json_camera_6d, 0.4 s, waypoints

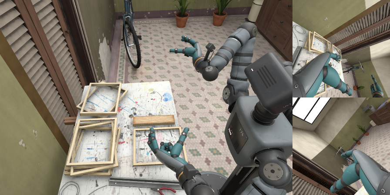R 148 -244 884, -83 -38 40, 55 -63 55, 96, tips 15 -12 123, 23 105 124, 6 106 125, -10 40 68, -22 39 61. L 75 115 646, 16 -74 65, 93 -10 -34, 96, tips 15 12 123, 23 -105 124, 6 -106 125, -10 -40 66, -22 -39 60. Camera 896, -2 -70 -72
{"right": {"position": [0.148, -0.244, 0.884], "rotation": [-0.045, -0.680, -0.732, 0.551, -0.628, 0.549], "gripper": 0.096, "thumb": [0.015, -0.012, 0.123], "index": [0.023, 0.105, 0.124], "middle": [0.006, 0.106, 0.125], "ring": [-0.010, 0.040, 0.068], "little": [-0.022, 0.039, 0.061]}, "left": {"position": [0.075, 0.115, 0.646], "rotation": [-0.321, -0.666, -0.674, 0.934, -0.104, -0.343], "gripper": 0.096, "thumb": [0.015, 0.012, 0.123], "index": [0.023, -0.105, 0.124], "middle": [0.006, -0.106, 0.125], "ring": [-0.010, -0.040, 0.066], "little": [-0.022, -0.039, 0.060]}}

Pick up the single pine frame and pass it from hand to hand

{"right": {"position": [0.147, -0.236, 0.897], "rotation": [0.075, -0.813, -0.577, 0.495, -0.472, 0.729], "gripper": 0.069, "thumb": [0.015, 0.005, 0.125], "index": [0.024, 0.085, 0.126], "middle": [0.006, 0.089, 0.125], "ring": [-0.010, 0.040, 0.066], "little": [-0.021, 0.039, 0.060]}, "left": {"position": [0.074, 0.120, 0.657], "rotation": [-0.231, -0.733, -0.640, 0.944, -0.010, -0.329], "gripper": 0.069, "thumb": [0.015, -0.005, 0.125], "index": [0.024, -0.085, 0.126], "middle": [0.006, -0.089, 0.125], "ring": [-0.010, -0.040, 0.067], "little": [-0.021, -0.039, 0.060]}}
